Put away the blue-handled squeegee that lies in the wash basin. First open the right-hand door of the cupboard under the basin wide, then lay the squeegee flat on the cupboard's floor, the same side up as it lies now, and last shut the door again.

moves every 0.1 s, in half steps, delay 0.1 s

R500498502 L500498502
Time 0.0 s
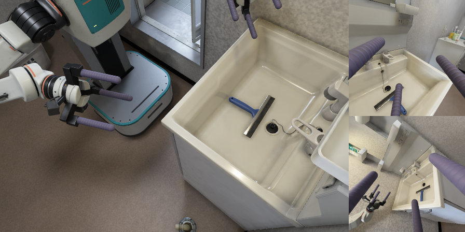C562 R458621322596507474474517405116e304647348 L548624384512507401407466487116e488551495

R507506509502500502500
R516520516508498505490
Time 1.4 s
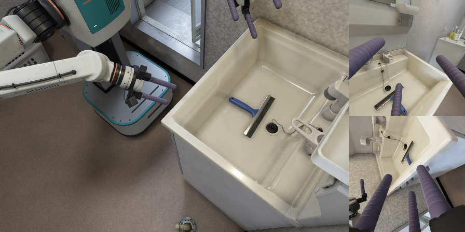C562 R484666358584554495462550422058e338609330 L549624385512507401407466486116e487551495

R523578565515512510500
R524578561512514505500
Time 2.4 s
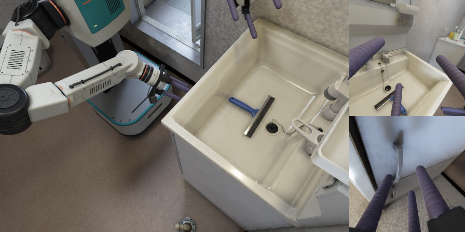C562 R496698376581556483445561443055e380624324 L549624385512507401407466487116e487551495

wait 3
R498498500
hold
hold
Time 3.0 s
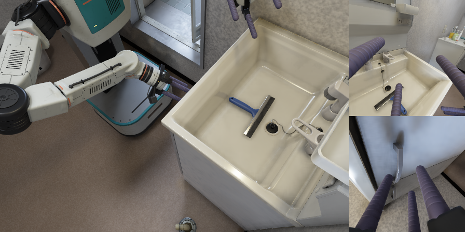C562 R496698376581556483445561443055e380624324 L549624385512507401407466487116e487551495

R510500497500500500494
R523502494500500500488
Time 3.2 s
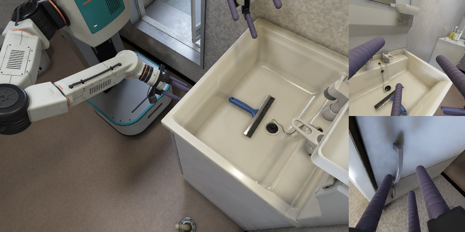C562 R496698376581557483445561443055e379624324 L549624385512507401407466487116e487551495

R533508493
R537512490498500498490
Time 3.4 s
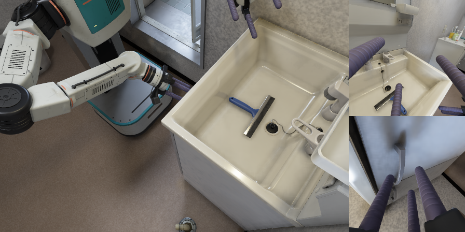C562 R500699374581557483445561443043e383624324 L549624385512507401407466486116e487551495

R533512491
R527510493500500500491
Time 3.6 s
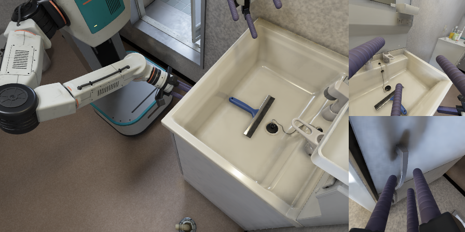C562 R503701373581556483446561442040e384625324 L549624385512507401407466486116e487551495

R519506496
R510502497
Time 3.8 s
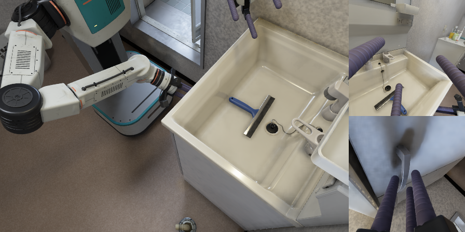C562 R506702373581556483446561442031e387626325 L549624385512507401407466487116e487551495

R504500498
hold
